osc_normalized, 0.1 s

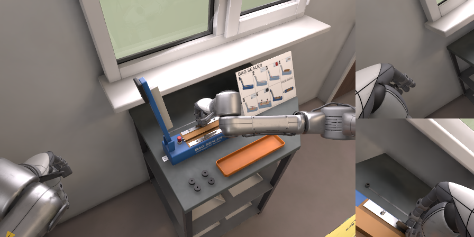R 656 -140 799, 7 -1 -100, 100 -6 7, 0, tips 17 41 133, 25 55 134, 8 55 134, -11 44 68. L 562 366 971, -1 -9 -100, -100 6 0, 104, tips 9 10 133, 25 -112 135, 6 -113 135, -11 -113 131. Base. Camera 152 238 1506, 60 -32 -73, -52 -85 -5

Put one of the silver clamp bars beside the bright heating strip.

[-0.008, 0.002, 0.012, 0.000, 0.000, 0.000, 1.00, 0.000, 0.000, 0.000, 0.000, 0.000, 0.000, 0.000, 0.000, 0.000, 0.000, 0.000, -0.006, 0.000, 0.000, 0.000, 0.000, 0.000, 0.000, -1.00, 0.000, 0.000, 0.000, 0.000, 0.000, 0.000, 0.000, 0.000, 0.000, 0.000, 0.000, 0.000, 0.000, 0.000, 0.000]
